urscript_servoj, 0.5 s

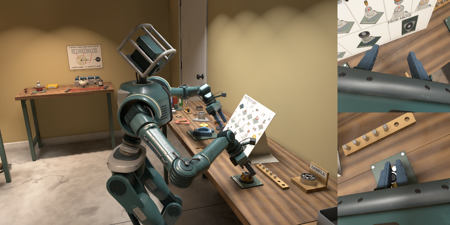R joints 52 43 -63 110 -144 75 52, 534 -161 55, 58 9 -81, 15 -99 -1, 11. L joints 62 61 -57 134 -118 82 45, 429 190 164, 51 -19 -84, -37 -93 -1, 63. Torso joints 376. Base. Camera 302 -1280 676, -11 95 -29, 99 11 -3
servoj([0.9041, 0.7489, -1.1031, 1.9256, -2.5108, 1.3006, 0.9161]) # right
rq_move(230) # right
servoj([1.0799, 1.0733, -0.9940, 2.3459, -2.0588, 1.4286, 0.7929]) # left
rq_move(108) # left
set_torso([0.376])
set_base([0.000, 0.000, 0.0000])

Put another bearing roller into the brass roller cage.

servoj([0.9026, 0.7485, -1.1034, 1.9248, -2.5119, 1.2992, 0.9159]) # right
rq_move(195) # right
set_base([0.000, 0.000, 0.0001])
